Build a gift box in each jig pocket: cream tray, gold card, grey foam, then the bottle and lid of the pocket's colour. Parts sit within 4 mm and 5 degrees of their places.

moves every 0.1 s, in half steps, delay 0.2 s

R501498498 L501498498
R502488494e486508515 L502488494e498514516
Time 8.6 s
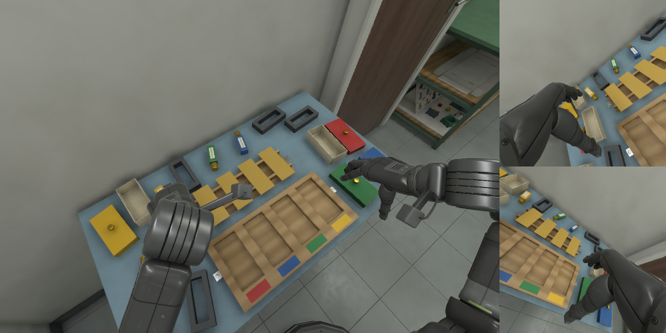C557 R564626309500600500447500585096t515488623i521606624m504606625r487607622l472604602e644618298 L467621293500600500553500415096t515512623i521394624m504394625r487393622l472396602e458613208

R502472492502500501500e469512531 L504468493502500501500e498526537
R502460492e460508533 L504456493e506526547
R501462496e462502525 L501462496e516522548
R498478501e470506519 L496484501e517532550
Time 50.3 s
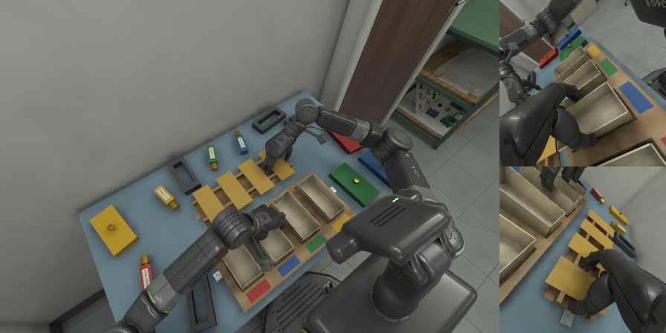C557 R524688370499600500419499441067t515506624i524588625m506589626r490540566l479539559e614658368 L512680303499600500420500440069t515495624i524411625m506410625r490459560l478460554e438645235

Rt500502500i500499500m500499500r500500498l500500499 L501508498t500497500
Ri500498500m500497500r500500499l501500500
Rm500498499 Lr500500501l500500501
Ri500498500r500500499l500500499
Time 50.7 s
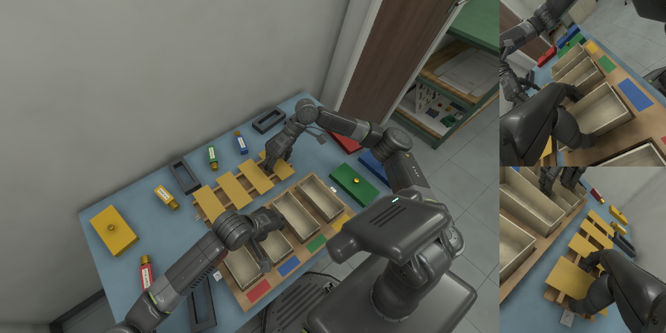C557 R524688370499600500419499441062t515508624i524585625m506586626r490540566l479539559e614658368 L512682303499600500420500440070t515495624i524410625m506410625r490459562l479461556e438647235

R501496498t500502500i500498500 Lt500498500m500501500
R501486498m500499500r500500498 Lt500499500i500501500
R501472498l500500499 Lt500501500i500499500m500499500r500500499l500500499
R501450496e493472504 Lt500501500i500498500m500498500
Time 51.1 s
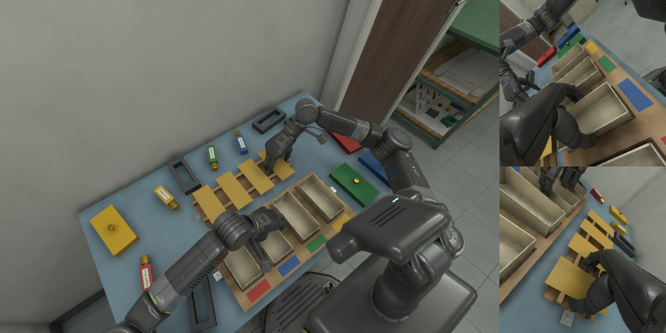C557 R524687370499600500419499441060t515509624i524584625m506584625r490540565l478539558e614658368 L512682303499600500420500440070t515495624i524410625m506410625r490459563l479461557e438647235

R502428492499500498500 Lt500502500i500497500m500497500
R504414478491500493500 L500486500t500503500i500497500m500497500
R505412460484500489500 L496474505t500506500i500495500m500495500r500500501l501500501e503482505
R508434442478500483500 L486460521i500497500m500497500r500500502l500500502
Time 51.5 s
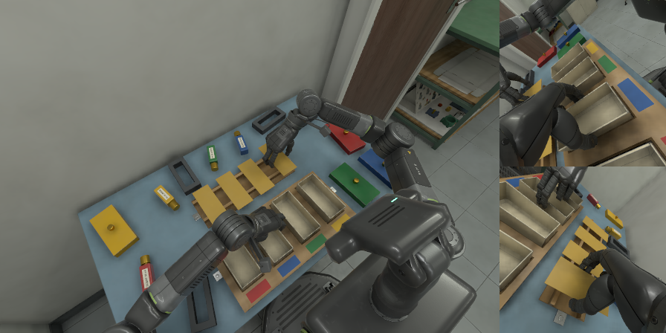C557 R524676369500600499419500441060t515509624i524584625m506584625r490540564l478539558e613653369 L512682303499600500420500440074t515497624i524408625m506408625r490459562l478461556e438647235

R509456430472500480500 L474454541t500499500i500502500m500503500l500500502
R511480424468500479500 L457464565i500504500m500504500r500500502l500500502
R510492426470500479500e487504501 L446482585501500498500r500500502
R511498424471500477500e490508499 L441494592
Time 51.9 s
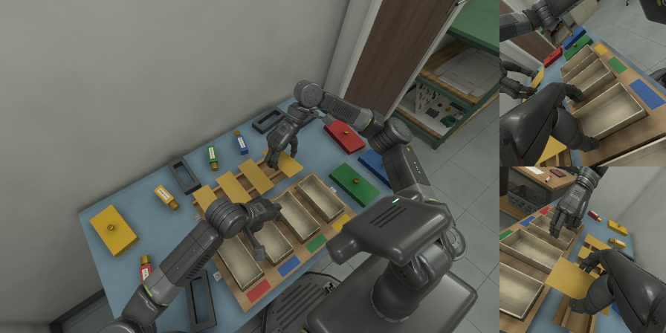C557 R526664356512598482419499441060t515509624i524584625m506584625r490540564l478539558e607648369 L507674309499600500420500440079t515500624i524406625m506407625r490459564l478461558e439643237

R511498422469500477500e490512499 L441498592r500501501
R512498420468500479500 L442502590
R511500424470500479500 L446512583
R510500432472500482500 L457526567502500501500e517512542
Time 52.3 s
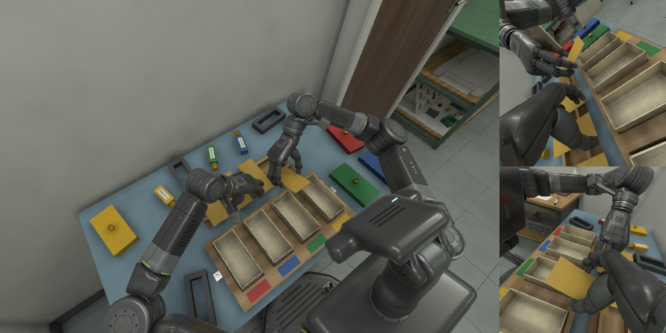C557 R529663339528588461419500441060t515509624i524584625m506584625r490540564l478539558e605649369 L494673329501600500420501440075t515498624i524408625m506408625r490460566l478461559e441644247

R508500440476500483500 L468542547e513516528
R506500456482500489500 L483542524
R506498472491500493500 L494530507
L500514500
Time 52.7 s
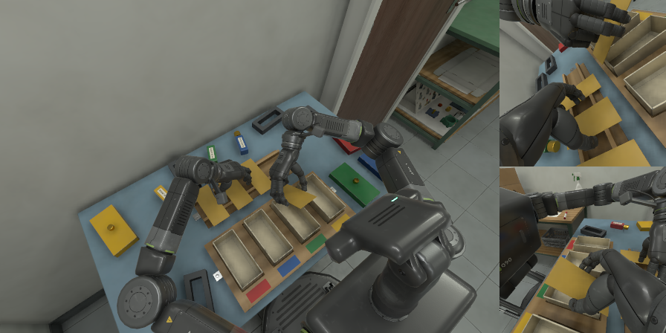C557 R531663325539575446419500441060t515509624i524584625m506584625r490540564l478539558e604653369 L486680342501600500420501441075t515498624i524408625m506408625r490460566l478461559e445647256

R501498496498500499500
L502498499
hold
L501500498
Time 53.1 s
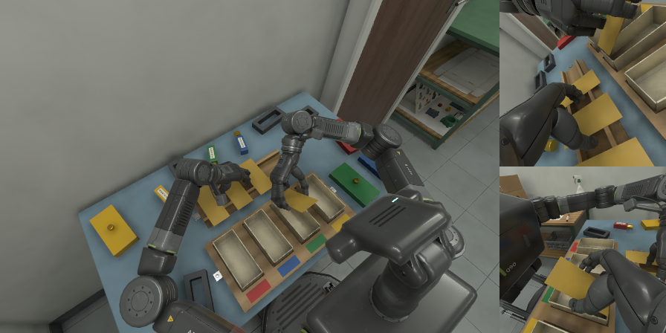C557 R532663323540572444419500441060t515509624i524584625m506584625r490540564l478539558e604655369 L485683342501600501420501441075t515498624i524408625m506408625r490460566l478461559e445649256

L501508498
R501500498 L502516499501502498500t500496500i500503500m500503500
R501502498499500498500 L502520499i500502500m500501500
L501516498500500500500i500502500m500501500r500500499l501500499
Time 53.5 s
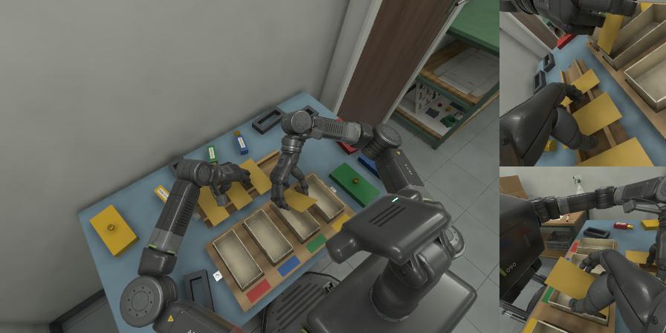C557 R532663323540572444419500441060t515509624i524584625m506584625r490540564l478539558e603655369 L485684342501600501419501441075t515498624i524408625m506408625r490460566l478461559e445649256

R503502497497502497500 L501508498t500495500i500505500m500504500r500500501l500500501
R503502497 Lt500494500i500506500m500505500r500500501l500500501
R501502498497500497500 Li500505500m500505500
R501504498 Li500501500m500501500
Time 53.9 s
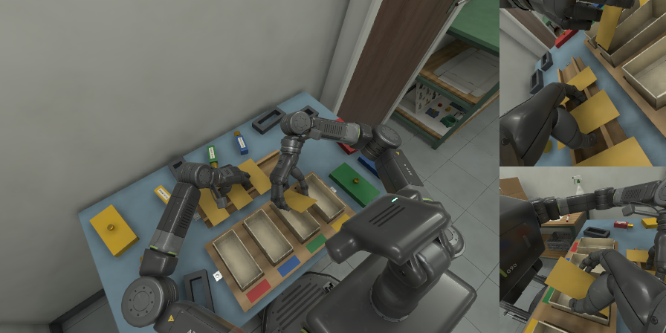C557 R532664323541570442419500442060t515509624i524584625m506584625r490540564l478539558e603655369 L485688342501600501419501441065t515493624i524413625m506412625r490460566l479461559e445652256

R501508496497500497500 Li500501500r500500498l500500499
R501514496 Lt500498500i500502500m500501500l500500498
R501528498498500499500
R502540499498500499500 Lt500498500r500499499
